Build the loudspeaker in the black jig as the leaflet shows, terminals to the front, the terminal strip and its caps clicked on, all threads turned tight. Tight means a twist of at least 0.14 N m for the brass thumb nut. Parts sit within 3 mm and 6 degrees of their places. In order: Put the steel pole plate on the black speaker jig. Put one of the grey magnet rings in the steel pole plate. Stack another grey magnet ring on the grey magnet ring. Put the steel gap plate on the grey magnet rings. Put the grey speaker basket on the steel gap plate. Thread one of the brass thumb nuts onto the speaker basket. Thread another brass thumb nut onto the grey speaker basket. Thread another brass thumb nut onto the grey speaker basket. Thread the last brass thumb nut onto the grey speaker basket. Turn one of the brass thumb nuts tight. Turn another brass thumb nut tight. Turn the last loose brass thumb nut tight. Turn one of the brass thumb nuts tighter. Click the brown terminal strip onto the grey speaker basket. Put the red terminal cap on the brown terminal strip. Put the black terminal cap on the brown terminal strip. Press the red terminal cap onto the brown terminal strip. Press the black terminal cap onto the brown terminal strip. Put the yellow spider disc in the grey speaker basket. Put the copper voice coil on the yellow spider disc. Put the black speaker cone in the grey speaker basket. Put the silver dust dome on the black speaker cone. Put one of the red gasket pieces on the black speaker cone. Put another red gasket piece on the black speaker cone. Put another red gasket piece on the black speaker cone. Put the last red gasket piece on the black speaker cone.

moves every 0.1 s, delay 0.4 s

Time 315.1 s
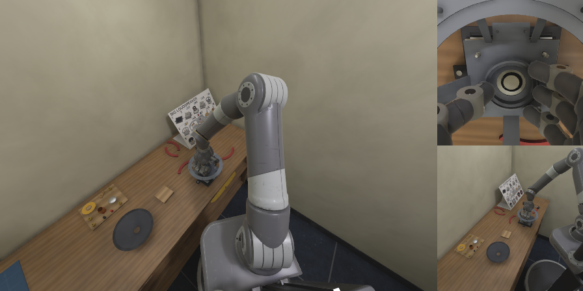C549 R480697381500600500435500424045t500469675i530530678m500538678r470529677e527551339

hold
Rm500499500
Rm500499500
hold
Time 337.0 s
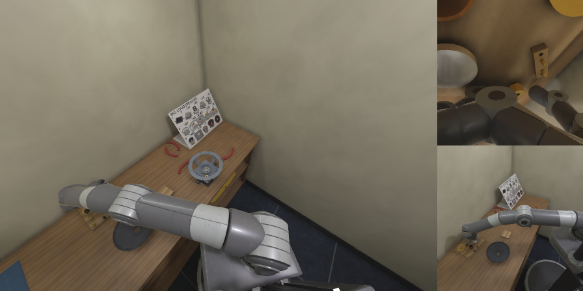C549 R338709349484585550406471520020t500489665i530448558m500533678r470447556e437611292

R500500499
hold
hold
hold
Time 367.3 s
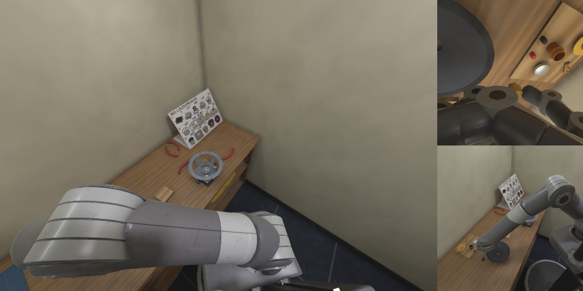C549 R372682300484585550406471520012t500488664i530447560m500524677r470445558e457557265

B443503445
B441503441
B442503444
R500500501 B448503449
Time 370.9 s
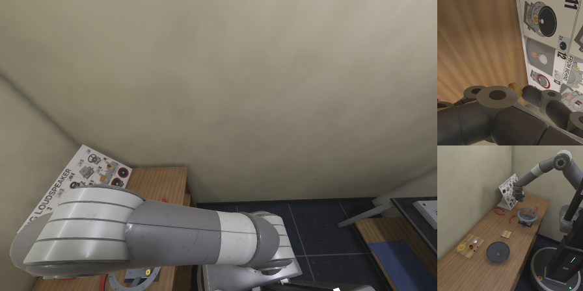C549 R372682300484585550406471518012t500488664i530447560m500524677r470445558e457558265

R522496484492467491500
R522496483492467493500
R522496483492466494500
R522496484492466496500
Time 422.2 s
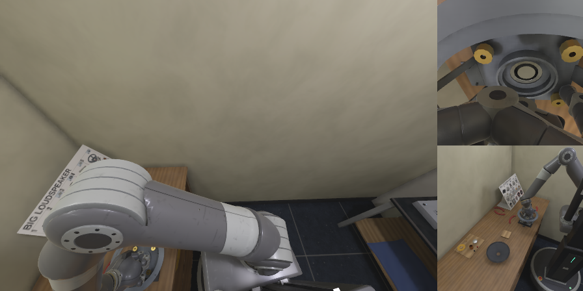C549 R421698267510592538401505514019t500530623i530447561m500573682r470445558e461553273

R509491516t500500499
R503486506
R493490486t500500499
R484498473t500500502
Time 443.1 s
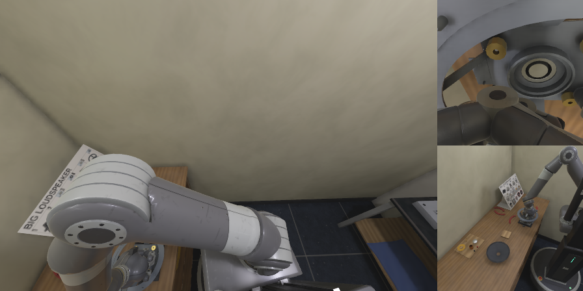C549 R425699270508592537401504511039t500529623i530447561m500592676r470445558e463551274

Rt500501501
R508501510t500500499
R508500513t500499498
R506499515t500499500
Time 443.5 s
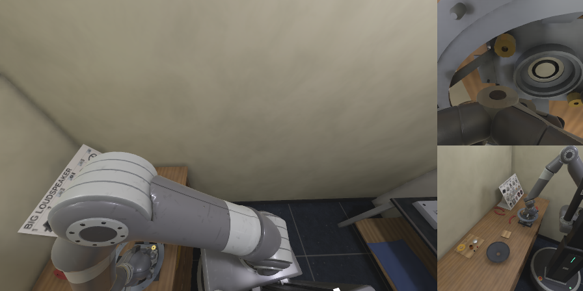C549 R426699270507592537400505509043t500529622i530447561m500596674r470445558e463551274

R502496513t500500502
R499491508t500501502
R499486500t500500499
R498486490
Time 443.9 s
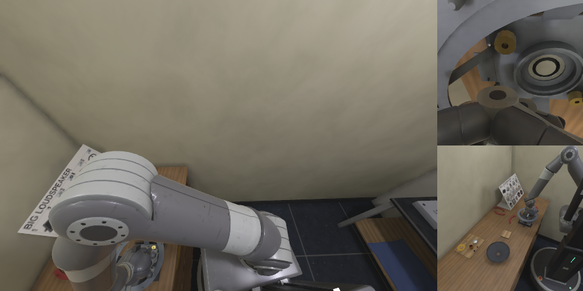C549 R426699273508592538401505509044t500530622i530447561m500597673r470445558e464551275

R493492479t500500499
R491497477t500500502
R495500487t500501502
Rt500500499
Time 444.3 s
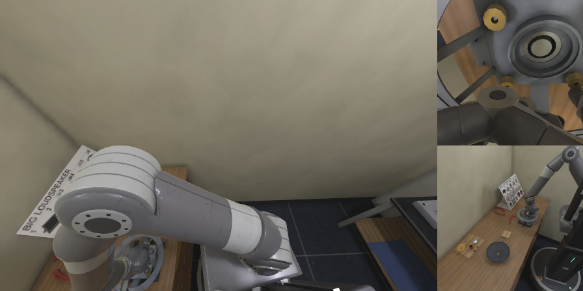C549 R425695274510592538401505514021t500530623i530447561m500575681r470445558e465549275

hold
Rt500500499
R497502501t500500502
R490508502t500500502
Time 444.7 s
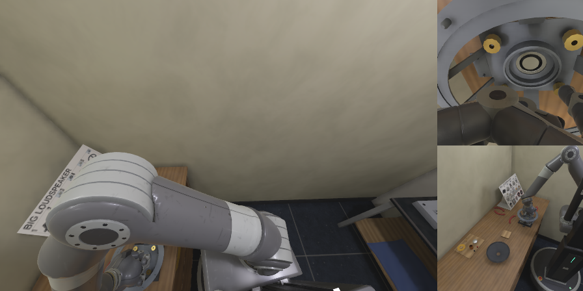C549 R422694267511592538401506514017t500530623i530447561m500571682r470445558e463550273

R488512502t500499499
R493510501t500499498
R503505502t500500499
R514503504t500501502
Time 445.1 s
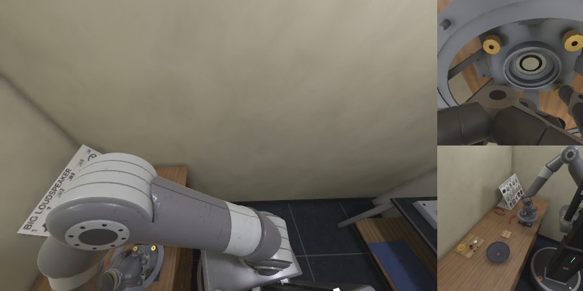C549 R421694267511592538401506514017t500530623i530447561m500571682r470445558e462552273

R519502506t500501502
R520503508t500500499
R518503511t500499498
R515503514t500499500
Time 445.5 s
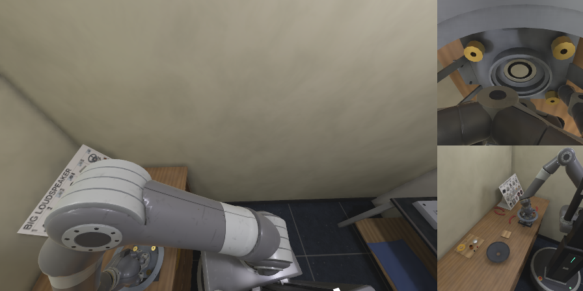C549 R421698268510592538401505514022t500529622i530447561m500575681r470445558e460553273

R512502515t500500502
R511502513t500501501m500478507
R509501511t500500499
hold
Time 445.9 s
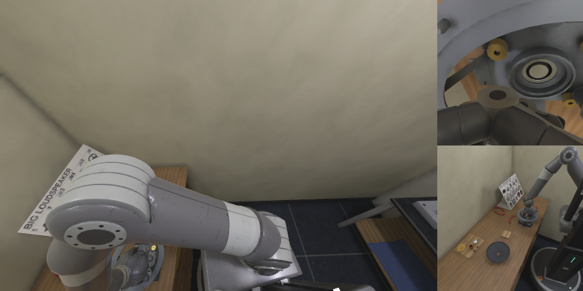C549 R426699270508592537401504510039t500529622i530447561m500592676r470445558e463551274

Rt500500499
R508501510t500500502
R508501511t500501502
R506499512t500500499
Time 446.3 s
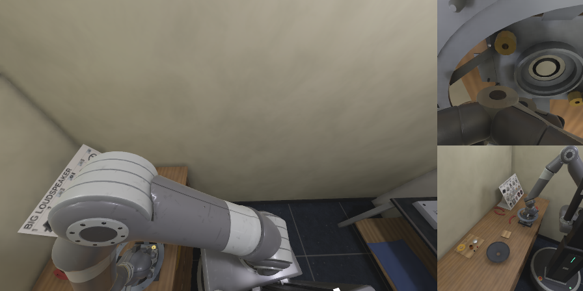C549 R426699271507592537400505508043t500530622i530447561m500597674r470445558e464550274

R502496511
R499491507t500500499
R499486499t500500502
R499486494t500500502
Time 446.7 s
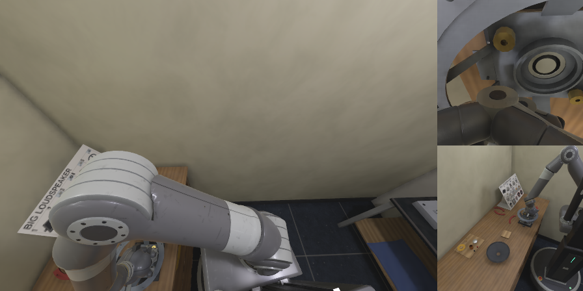C549 R426699272508592538401505509044t500530624i530447561m500598673r470445558e464550275

R500492495t500499499
Rt500499498
R500500501t500500499
Rt500501502
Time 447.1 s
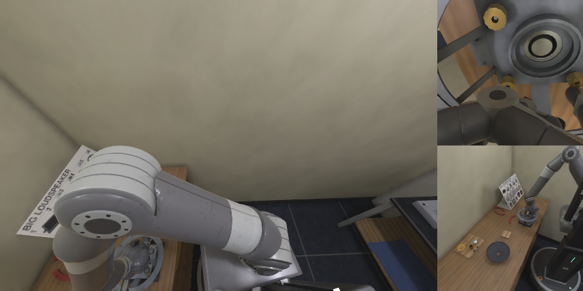C549 R425695274510592538401505514020t500530623i530447561m500573682r470445558e465548275

R501494500t500501502
R503484497t500500499
R505474495t500499498
R506466496t500499500
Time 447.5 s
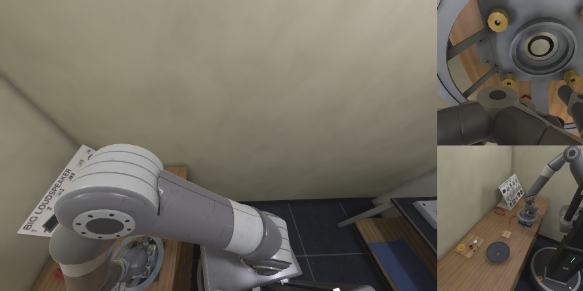C549 R425694273511592538401505514018t500529622i530447561m500571682r470445558e466548275

R503464496499506501500t500500502
R497470493497518503500t500501501
R492480492495529503500t500500499
R490491491494534503500e496504511
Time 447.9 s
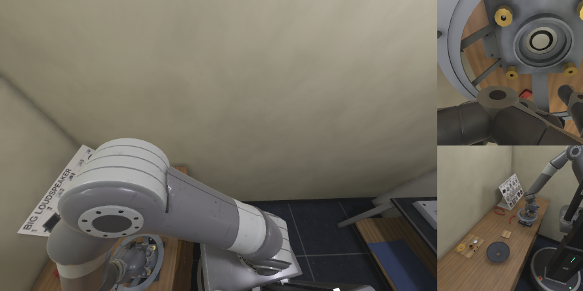C549 R426685272510592538401505514017t500530622i530447561m500571683r470445558e473542275

R490498491495535502500t500500499
R490500491496536501500t500501502
R490500490497536500500t500501502
R490500490498536499500t500500499
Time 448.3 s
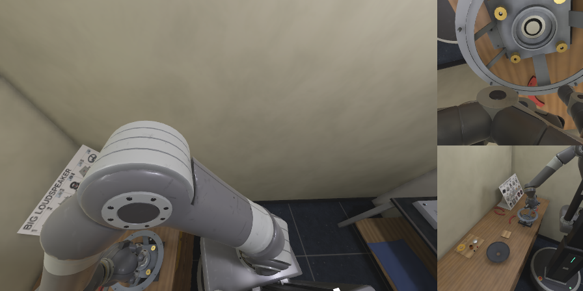C549 R425674269516594529410502543017t500530623i530447561m500570683r470445558e477539278

R491501491498536497500t500499498
R491501491499535496500t500499500
R491505491500534494500t500500502
R491513491501533493500t500501501
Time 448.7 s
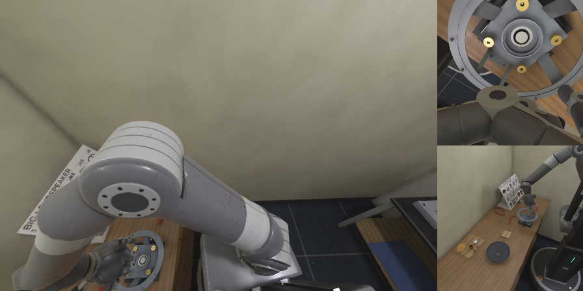C549 R421674264526596512446504584016t500531624i530447561m500570683r470445558e472543280

R494524494501526494500t500500499
R500534498500512497500
R505537501499503500500t500499500
R507532502t500500502
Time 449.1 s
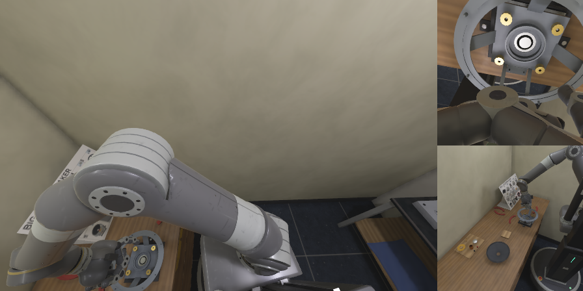C549 R416676259537593494503505600017t500530624i530447561m500570683r470445558e465549282

R506521503t500501501
R504509502t500500499
hold
Rt500500499
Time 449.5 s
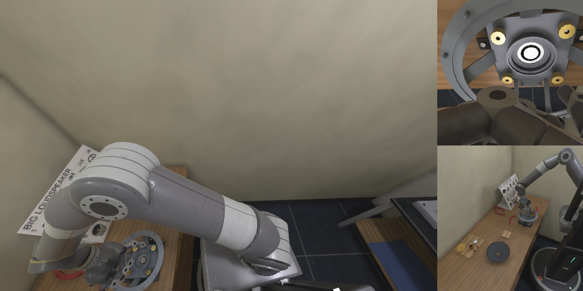C549 R417690258539592489515505599018t500529622i530447561m500570683r470445558e458557283

Rt500500502
Rt500501501
Rt500500499
R499503501
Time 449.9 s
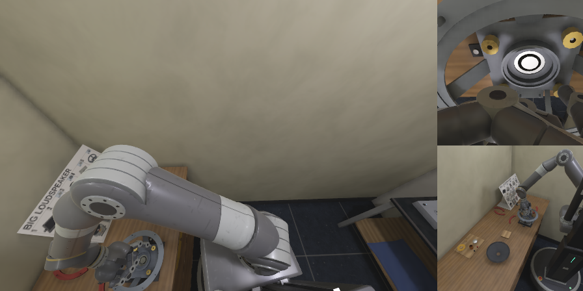C549 R418693259538592489515506599017t500530622i530447561m500570683r470445558e457558283

R497510504t500499500
R499513505t500500502
R506508502t500501502
R511502496t500500499
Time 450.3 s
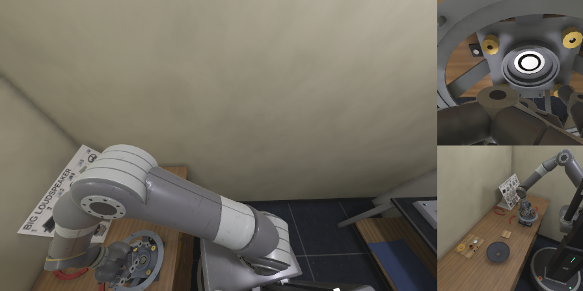C549 R418694259538592489514506599017t500530622i530447561m500570683r470445558e457558284

R513502488
R516502484t500500499
R519500485t500500502
R518495489t500501502
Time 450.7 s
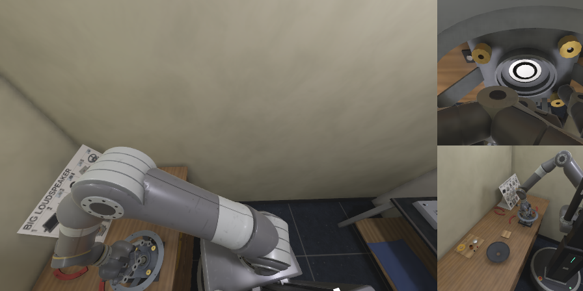C549 R419697260537592490513506599021t500530623i530447561m500575681r470445558e456559284

R509487494t500500499
R494485501
R477492512t500500499
R475503516t500500502e489515510
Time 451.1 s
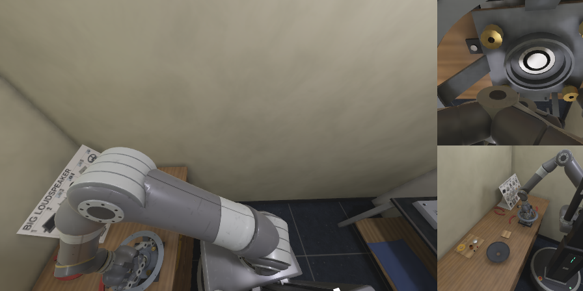C549 R425697256538592490513505599036t500530624i530447561m500590677r470445558e458557282

R482510510t500500502
R498512502t500499499
R507507498t500499498
R511502494t500500499
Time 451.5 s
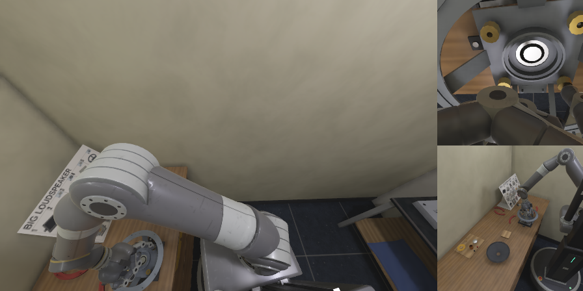C549 R418694260538592489515506599018t500530622i530447561m500572682r470445558e457558284

R513502488t500501502
R516502484t500501502
R520500485500502499500t500500499
R518494489t500499498
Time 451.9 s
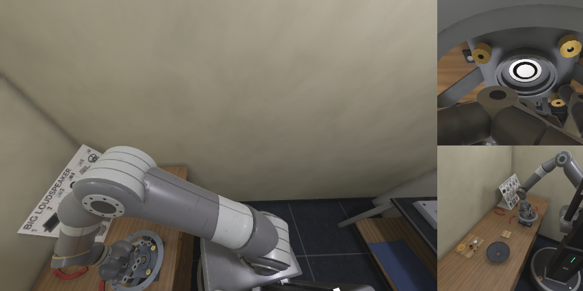C549 R419697260538592490514506599020t500529622i530447561m500573682r470445558e456560284

R509487494t500499500
R494486502t500500502
R477493512t500501501
R474502516t500500499
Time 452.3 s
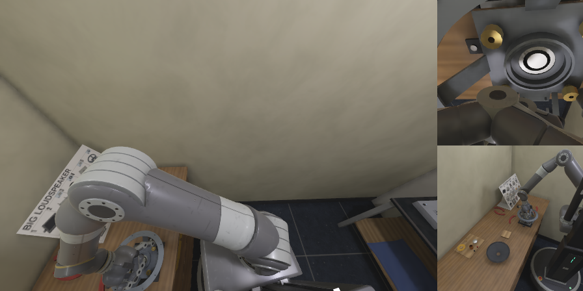C549 R425697256538592491513505599036t500530622i530447561m500590677r470445558e458557282

R482510509
R498512502t500500499
R508507498t500500502
R511502495t500501502
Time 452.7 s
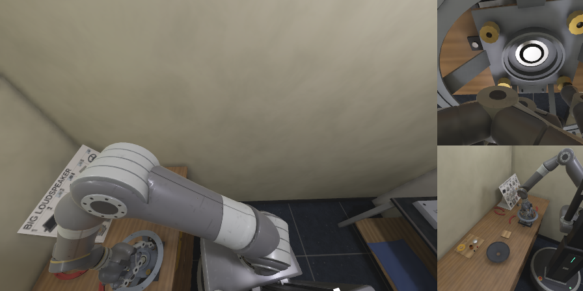C549 R418694260538592489515505599018t500530623i530447561m500572682r470445558e457558284

R513502488t500500499
R516501484
R520500485t500500499
R518495490t500500502
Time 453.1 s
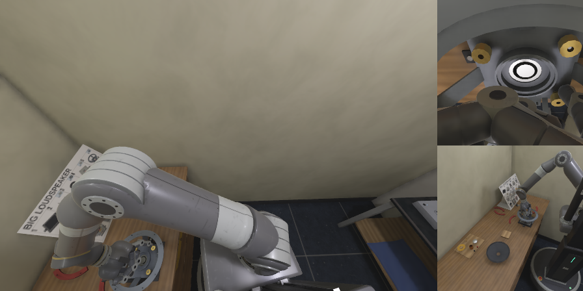C549 R419697259537592490513505599021t500530624i530447561m500575681r470445558e456559284

R509487494t500500502
R493486501t500499499
R477493512t500499498
R474502517t500500499
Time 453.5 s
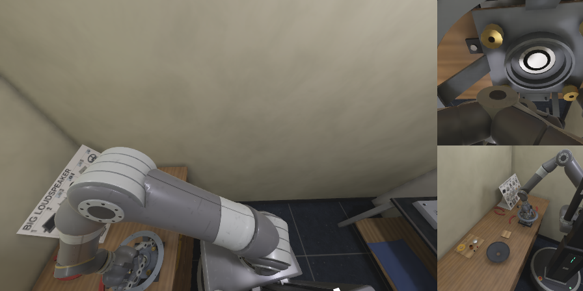C549 R425696256538592490513505599033t500530623i530447561m500587678r470445558e458557282

R482509510t500501502
R498512502t500501502
R508507498t500500499
R511503494t500499498
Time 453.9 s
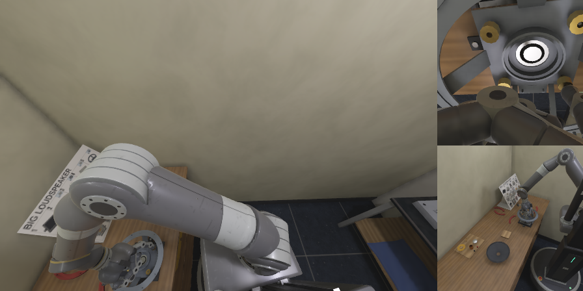C549 R418695260538592489515505599018t500529622i530447561m500571682r470445558e458558283

R513502487t500499500
R516501484t500500502
R520500486t500501502
R518495490t500500499e506493502
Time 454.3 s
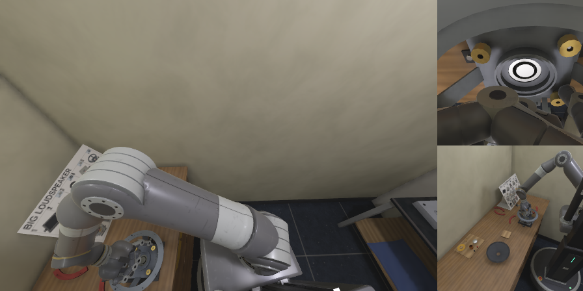C549 R419698260537592490514505599020t500530622i530447561m500574682r470445558e456559283

R508487494
R493486502t500500499
R477493512t500501501
R474502516t500501501
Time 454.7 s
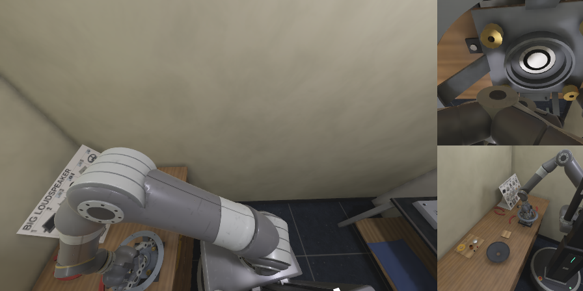C549 R425697256538592491513505599036t500530624i530447561m500589677r470445558e458557282

R481509510t500500499
R497512502t500499499
R508507498t500499500
R512502495t500500502
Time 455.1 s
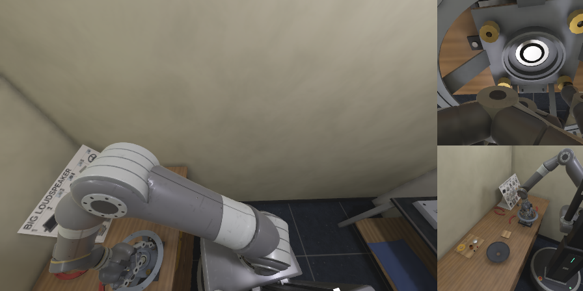C549 R418694260538592489515505599018t500530623i530447561m500572682r470445558e457558284

R513502488t500501501
R516502484t500500499
R520500485
R518494489t500499500
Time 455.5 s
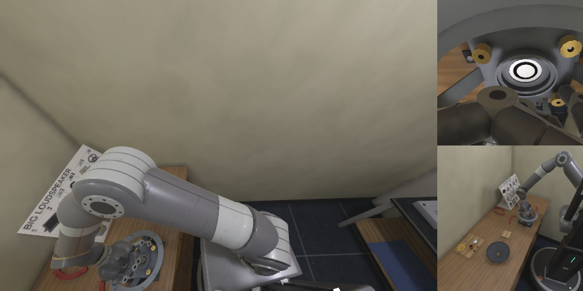C549 R419698260537592490514505599020t500529623i530447561m500573682r470445558e456560284

R508486494t500500502
R493486502t500501501
R477494512t500500499
R475500516
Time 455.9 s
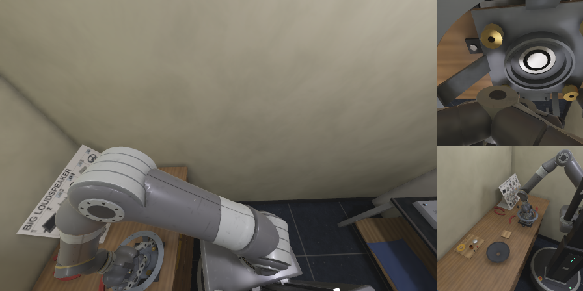C549 R425696256538592490514505599034t500529622i530447561m500586678r470445558e458557282

R482500510t500500499
Rt500500502
R501499500t500501502
Rt500500499
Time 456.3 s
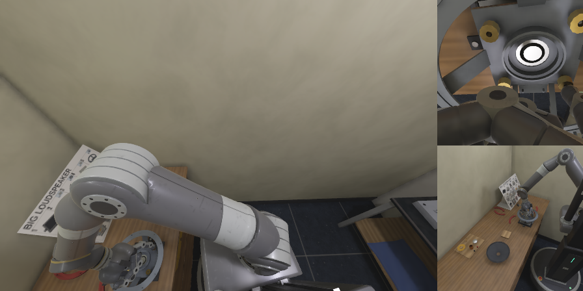C549 R418694260538592489515505599018t500530622i530447561m500571682r470445558e458558284

R499503500
R499509500t500500499
R501511499t500500502
R506507498t500500502
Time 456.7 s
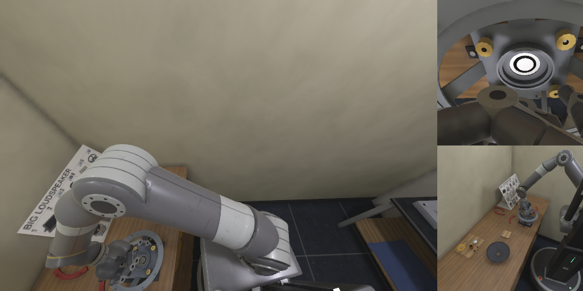C549 R418694261538592489515505599017t500530623i530447561m500571682r470445558e457558284

R511502495t500500499
R514502488t500499498
R516502484t500500499
R520500486t500500502
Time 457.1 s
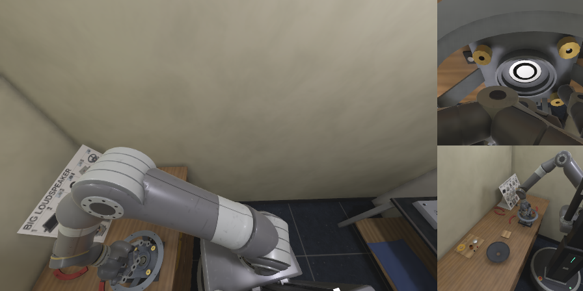C549 R418697260538592490514505599018t500530623i530447561m500571682r470445558e456560284

R518495490t500501502
R509487494t500500499
R494486501t500499498
R478493512t500499500
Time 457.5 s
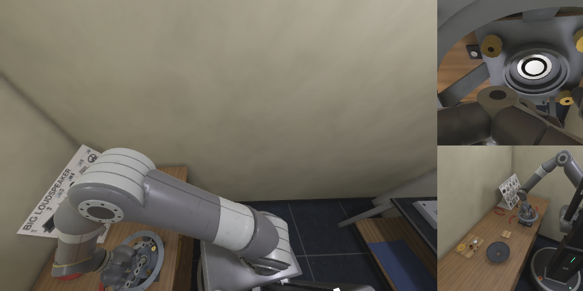C549 R424698256538592491512505599037t500530623i530447561m500591677r470445558e457558282

R474502516t500500502
R481509509t500501502
R497512502t500500499
R507507498e499502503
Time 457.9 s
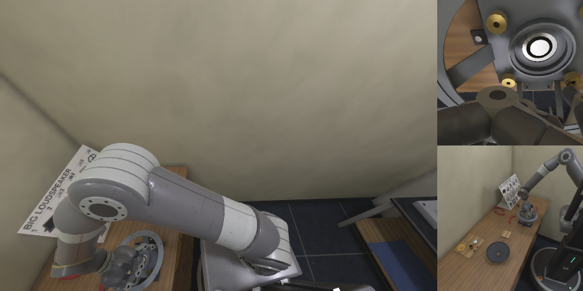C549 R422694258538592490515505599022t500529622i530447561m500575682r470445558e458556283

R511502495t500500499
R514502488t500501501
R517502484t500501501
R520500486t500500499
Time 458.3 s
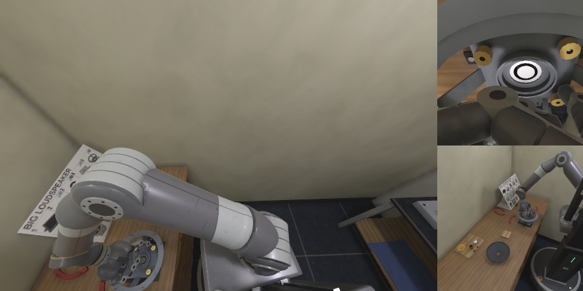C549 R418697260538592490514505599019t500530622i530447561m500572682r470445558e456560284

R519495490t500499499
R510487494t500499500
R494486501t500500502
R477493512t500501501
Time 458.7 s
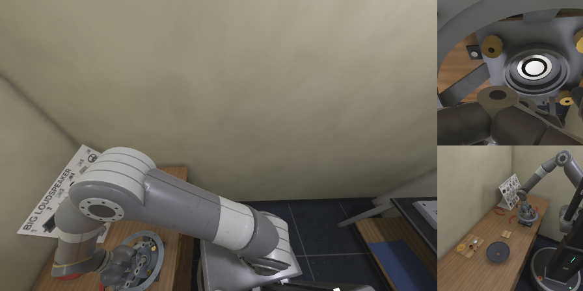C549 R424698256538592491512505599037t500530622i530447561m500591677r470445558e457558282

R474502516t500500499
R481509509
R497512501t500499500
R508507498t500500502
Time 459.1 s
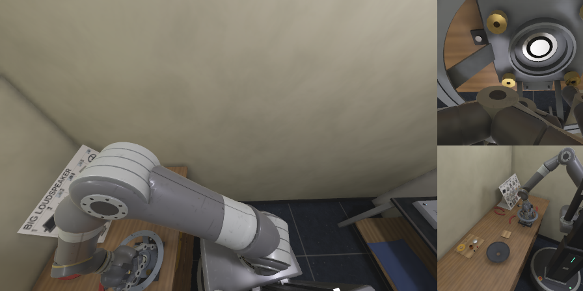C549 R419694259537592490515505599019t500530624i530447561m500573682r470445558e458557283

R512502495t500501501
R514502489t500500499
R517502485
R521500486t500500499
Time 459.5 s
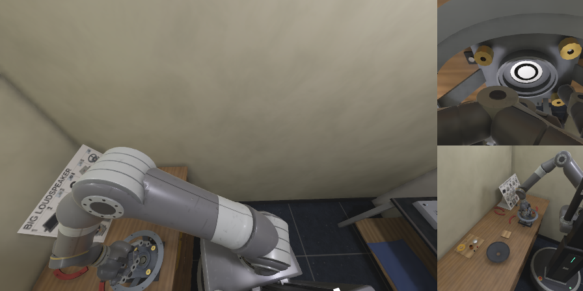C549 R419697260538592490514505599018t500529623i530447561m500571682r470445558e456560284

R520495490t500501502
R511487493t500501502
R494486501t500500499
R478493512t500499498
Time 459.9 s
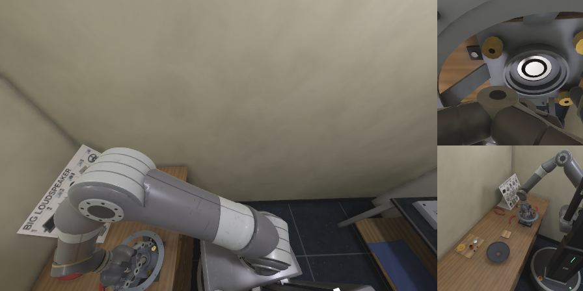C549 R424698256538592491512505599038t500529622i530447561m500591677r470445558e457558282

R474503517t500499500m500494501
R481510509t500500502
R497512501t500501502
R507506498t500500499
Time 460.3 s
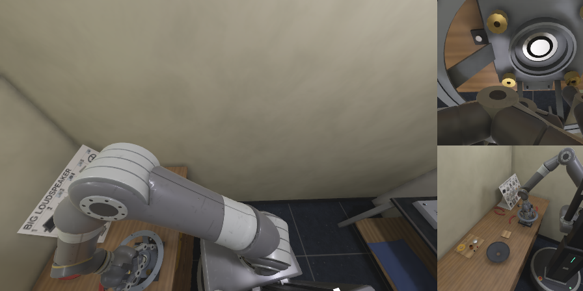C549 R421694258538592490515505599021t500530622i530447561m500575682r470445558e458556283

R512502495
R514502488t500500499
R517502485t500500501
R522500486
